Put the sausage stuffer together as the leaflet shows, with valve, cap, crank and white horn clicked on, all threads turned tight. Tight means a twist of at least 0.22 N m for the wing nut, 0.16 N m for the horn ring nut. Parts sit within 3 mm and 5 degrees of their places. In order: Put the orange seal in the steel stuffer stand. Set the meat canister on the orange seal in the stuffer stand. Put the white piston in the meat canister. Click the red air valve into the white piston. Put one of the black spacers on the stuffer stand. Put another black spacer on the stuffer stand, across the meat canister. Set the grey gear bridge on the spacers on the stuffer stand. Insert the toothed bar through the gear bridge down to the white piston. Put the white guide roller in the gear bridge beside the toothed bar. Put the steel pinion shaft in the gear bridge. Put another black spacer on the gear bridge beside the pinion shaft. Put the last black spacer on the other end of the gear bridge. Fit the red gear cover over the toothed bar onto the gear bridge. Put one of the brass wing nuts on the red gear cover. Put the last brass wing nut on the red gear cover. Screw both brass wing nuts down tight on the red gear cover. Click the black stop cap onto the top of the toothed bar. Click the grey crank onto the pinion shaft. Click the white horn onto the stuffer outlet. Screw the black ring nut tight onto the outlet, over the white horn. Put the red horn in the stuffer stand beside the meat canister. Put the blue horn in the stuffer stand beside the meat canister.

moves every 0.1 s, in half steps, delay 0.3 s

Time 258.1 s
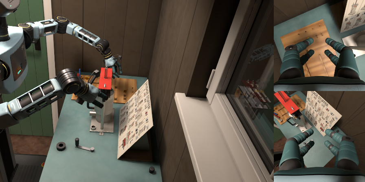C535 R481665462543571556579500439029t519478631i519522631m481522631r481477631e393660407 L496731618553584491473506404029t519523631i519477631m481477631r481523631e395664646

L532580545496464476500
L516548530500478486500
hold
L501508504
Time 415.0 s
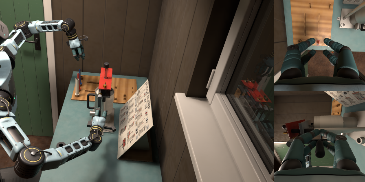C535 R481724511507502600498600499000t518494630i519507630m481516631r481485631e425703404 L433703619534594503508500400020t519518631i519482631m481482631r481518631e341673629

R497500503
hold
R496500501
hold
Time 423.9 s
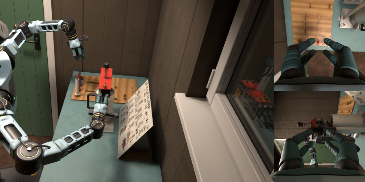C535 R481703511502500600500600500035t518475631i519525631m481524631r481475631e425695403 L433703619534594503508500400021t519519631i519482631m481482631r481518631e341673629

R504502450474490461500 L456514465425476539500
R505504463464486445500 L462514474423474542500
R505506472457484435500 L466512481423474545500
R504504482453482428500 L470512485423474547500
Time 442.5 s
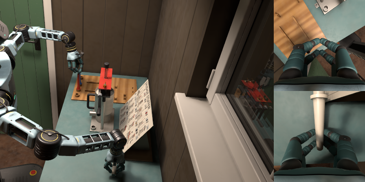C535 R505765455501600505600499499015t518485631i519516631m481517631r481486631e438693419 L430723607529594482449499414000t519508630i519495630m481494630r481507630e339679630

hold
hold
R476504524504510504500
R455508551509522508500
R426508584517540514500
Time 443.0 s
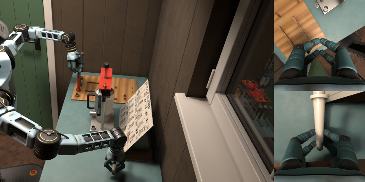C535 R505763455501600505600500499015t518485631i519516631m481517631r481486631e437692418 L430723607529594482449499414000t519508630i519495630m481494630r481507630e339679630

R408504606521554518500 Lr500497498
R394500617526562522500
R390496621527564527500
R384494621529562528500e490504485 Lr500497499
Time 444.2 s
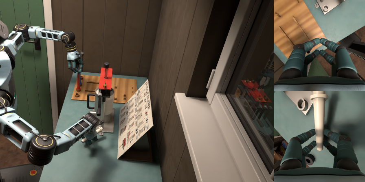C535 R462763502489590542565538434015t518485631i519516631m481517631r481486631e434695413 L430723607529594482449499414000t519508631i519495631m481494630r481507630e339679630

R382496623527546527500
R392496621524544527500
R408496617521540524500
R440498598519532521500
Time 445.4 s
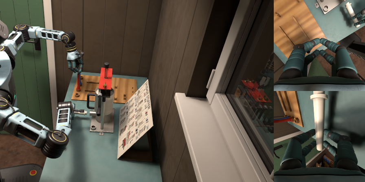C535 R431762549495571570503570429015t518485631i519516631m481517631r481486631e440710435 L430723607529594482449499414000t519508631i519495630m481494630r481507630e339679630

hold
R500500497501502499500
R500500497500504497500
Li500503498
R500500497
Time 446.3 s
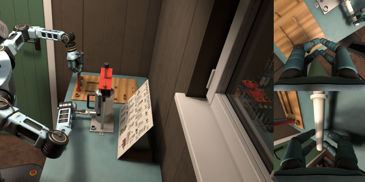C535 R433762549497571570503571429015t518485631i519516631m481517631r481486631e439710435 L430723607529594482449499414000t519508630i519495630m481494630r481507630e339679630

R513498498
Ri500476488 Lm500504498
hold
hold
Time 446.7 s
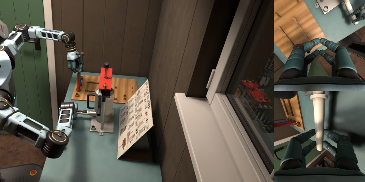C535 R435762549498570571503571430015t518485631i519516631m481517631r481486631e440710435 L430723607529594482449499414000t519508630i519495630m481494631r481507630e339679630

R506498497
R513498498
R518498498499498501500
R517498500 Li500504499
R516498498
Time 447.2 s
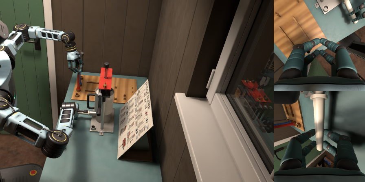C535 R436762549497570571503571430015t518485631i519516631m481517631r481486631e440709435 L430723607529594482449499414000t519508630i519495630m481494630r481507631e339679630

L501500499
hold
hold
hold
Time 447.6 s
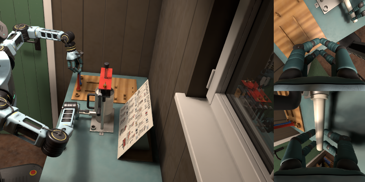C535 R438761549496571570503570429015t518486631i519517631m481517631r481486631e440708435 L429723607529594482450500414000t519508630i519495630m481494630r481507631e339679630

hold
Lm500503498r500497498
hold
R508500497
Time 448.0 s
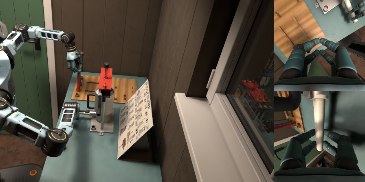C535 R438761549496571570503570429015t518486631i519516631m481517631r481486631e440708435 L429723607529594482449499414000t519508630i519495631m481494630r481507631e339679630

R503500497
R497500497
R491500497
R490500496
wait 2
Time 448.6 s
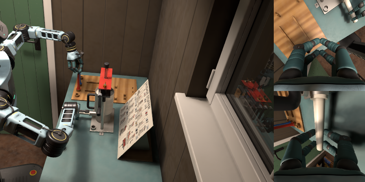C535 R438761549496571570503570429015t518485631i519516631m481517631r481486631e440709435 L430723607529594482449499414000t519508630i519495631m481494630r481507630e339678630

hold
R494500497t500511496i500481492m500483493r500515494
R499500499t500504499i500494498m500494498r500505498
Rt500499500i500501500m500501500r500499500
Rt500497500i500503500m500503500r500497500
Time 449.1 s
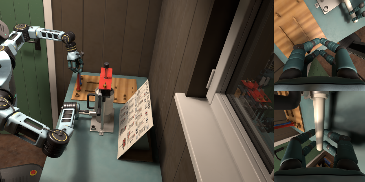C535 R438761549497571570503571429015t519485631i519516631m481517631r481486631e440709435 L430723608529594482449499414000t519508630i519495631m481494630r481507630e339679630

R499500499t500495500i500505500m500505500r500495500
Rt500490500i500509500m500510500r500491500
Ri500506500m500506500
Rt500496499r500495500
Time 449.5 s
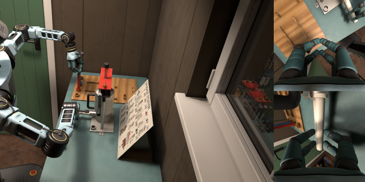C535 R437762549496571570503570429020t519483632i519519631m481519631r481483631e440709435 L430723607529594482449499414000t519508630i519495631m481494630r481507630e338679630

hold
R500494494 L499500493t500499499i500503498m500503499
R503480477 L498508470497504497500t500507501i500494501m500494501r500506501
R509462453499498496500e498468459 L498516439496508496500t500522502i500476502m500476503r500523503
R523448422493494485500e495446434 L498528402490514493500t500531501i500465501m500466501r500533501
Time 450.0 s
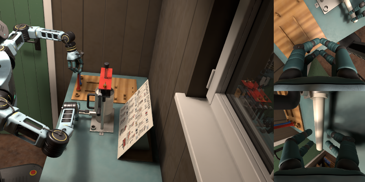C535 R437762549496571570503570429035t519475631i519525631m481525631r481475631e440709435 L430723607529594482449499414000t519508630i519495631m481494630r481507630e338679630

R539440395486490469500 L497536374484520490500t500526500m500470500r500529500
R552440375476484456500 L497542357480526486500t500514499m500482499r500517499
R562444365466480447500 L497544352476532485500m500493499r500507499e530506498
R571450362456476445500 L496544350473536482500t500500499i500498499
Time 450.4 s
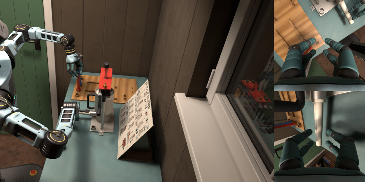C535 R439757543498572569506569428034t519475631i519525631m481525631r481475631e440705429 L430726600530593479446499416033t519527632i519477633m481477633r481524632e339679630

R579456362449474447500 L494546352470538482500r500500499
R591464365444472454500 L494546352469540481500r500499500
R599470370443474461500 L497546352467540479500m500501500
R606478374447478474500 L498546350467540479500
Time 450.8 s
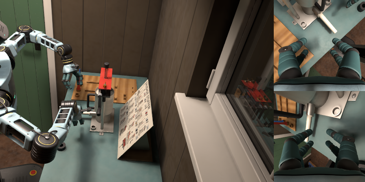C535 R450748522513581558530552420034t519475631i519525631m481525631r481475631e435694415 L430733576533587463433494426064t519540631i519460631m481460632r481540631e344680630

R606486380452482484500 L498548350469540478500i500501500r500499500
R594494396463488492500e496486490 L497548352469540478500e585554468
R574500419473492496500e496488496 L497548352470540479500e589562458
R545502449484496499500 L497546352472538480500e589574447
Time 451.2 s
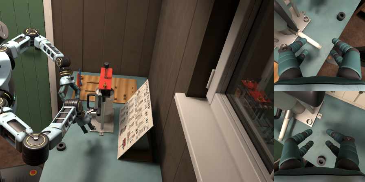C535 R466743500526590535551518416034t519475631i519525631m481525631r481475631e430688407 L430741551530576442417491445063t519540631i519460631m481460631r481540631e354685628

R521502473 L497546352473534482500e584582437
L499546353474530483500e578584428
L497544357477526486500
L496536378483520489500
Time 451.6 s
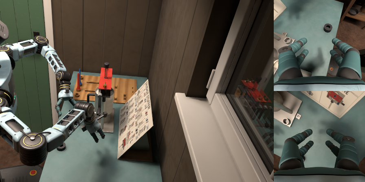C535 R480743485528594521557502418034t519475631i519525631m481525631r481475631e429686406 L430748525522562425406493467063t519540631i519461631m481460631r481539631e369694622

L496528404487514490500
L498516442
L498508473
hold
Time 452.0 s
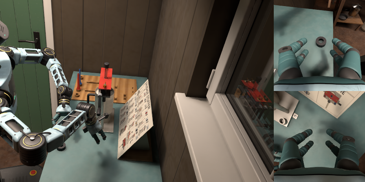C535 R481743484528594520557500418034t519475631i519525631m481525631r481475631e429686406 L430756502513550414401498483063t519540631i519461631m481460631r481539631e381708610

hold
hold
hold
hold
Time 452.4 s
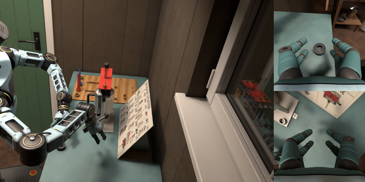C535 R481743484528594520557500418034t519475631i519525631m481525631r481475631e429686406 L430758494512547412401500487063t519540631i519461631m481460631r481539631e384712605

R497498503
hold
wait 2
L498516487
L500532475
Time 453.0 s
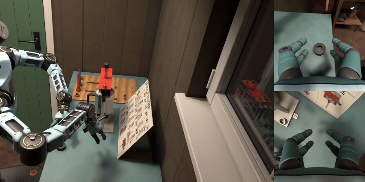C535 R481743484528594520557500418034t519475631i519525631m481525631r481475631e429686406 L430758494512547413401500486063t519540631i519461631m481460631r481539631e384712605

L501542467
R499498501 L501538470
L501532476
L501526479
L498518484
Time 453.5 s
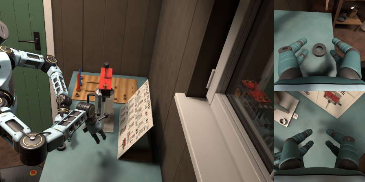C535 R481743484528594520557500418034t519475631i519525631m481525631r481475631e429686406 L431762491512547412401500487063t519540631i519461631m481460631r481539631e385715602

hold
hold
hold
hold
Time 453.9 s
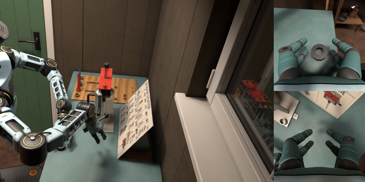C535 R481743484528594520557500418034t519475631i519525631m481525631r481475631e429686406 L431767487512547412401500487063t519540631i519461631m481460631r481539631e386718598

Lt500488500i500511500m500511499r500488500
L497498503
Lt500496500i500503500m500503500r500497500
Lt500495500i500509499m500508499r500492499
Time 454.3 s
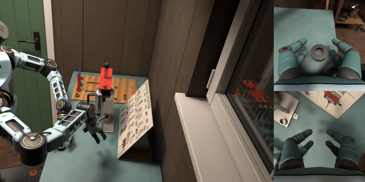C535 R481743484528594520557500418034t519475631i519525631m481525631r481475631e429686406 L431767487512547413401500486062t519539631i519461631m481460631r481539631e386718597

L499498501t500490498i500516496m500516497r500484496
Lt500483496i500526493m500526493r500474493
Li500521493m500525493r500475492
Lt500507502i500490503m500502500r500499500
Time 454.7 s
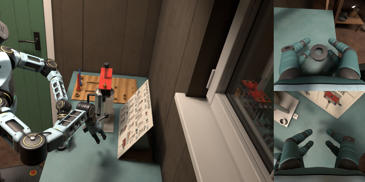C535 R481743484528594520557500418034t519475631i519525631m481525631r481475631e429686406 L431767487512547413401500486042t519529631i519471631m481469631r481530631e386718597

L497492500i500483505m500503500r500499500
L497484500
L496470501m500504500r500497500
L497456503t500501500m500505500r500496500
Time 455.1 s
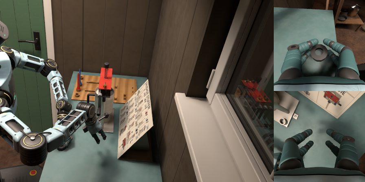C535 R481743484528594520557500418034t519475631i519525631m481525631r481475631e429686406 L431767487512547413401500486019t519521629i519485628m481470631r481529631e386718597

L497458503r500495500
L499470501m500506499
Lm500506499r500494499
L497494500r500493499
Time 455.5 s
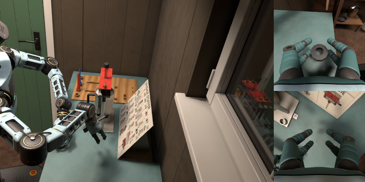C535 R481743484528594520557500418034t519475631i519525631m481525631r481475631e429686406 L431762487512547413401500486038t519528631i519473631m481470632r481531632e387715598

Lm500507499
Lr500492498
L496500504500498503500
L480500526495486517500m500508499r500492498
L465502547489472534500r500491498
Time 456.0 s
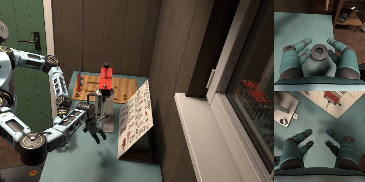C535 R481743484528594520557500418034t519475631i519525631m481525631r481475631e429686406 L431760487512547413401500486039t519528631i519473631m481470632r481530632e388713599

L454500564484460551500e457478561
L454498567481454562500m500509498r500491498e457470561
L461498563478450571500m500510498r500491498
L468496555478450574500r500490498
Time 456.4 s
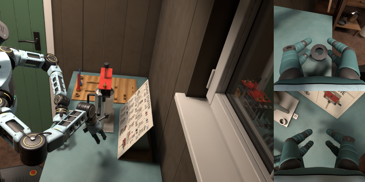C535 R481743484528594520557501418034t519475631i519525631m481525631r481475631e429686406 L428760492515546412403488477039t519528631i519473631m481470632r481530631e386712603

L474494550477450575500m500510498
L475494546477450575500m500511498
R497498500 L478494543475450574500m500511497r500489498
L482494541475452574500m500512497
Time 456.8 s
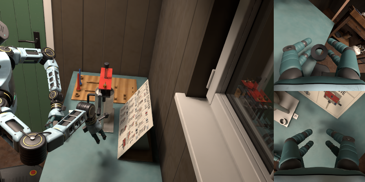C535 R481743484528594520557500418034t519475631i519525631m481525631r481475631e429686406 L422759502523542412426449456039t519528631i519473631m481470632r481529631e379706612

L483494540475452574500
L485494538475452574500r500488498
L486496537472452574500m500512497
L488496535472452574500
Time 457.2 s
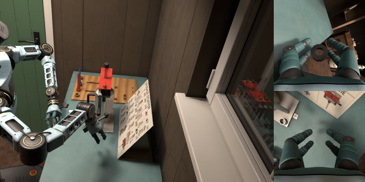C535 R481743484528594520557500418034t519475631i519525631m481525631r481475631e429686406 L419759509530541414469419450039t519528631i519473631m481471631r481529631e374702618

L488498535471454572500m500513497r500487497
L488496535471454572500r500486497
L488498535471452572500
L488498535471452572500m500513497
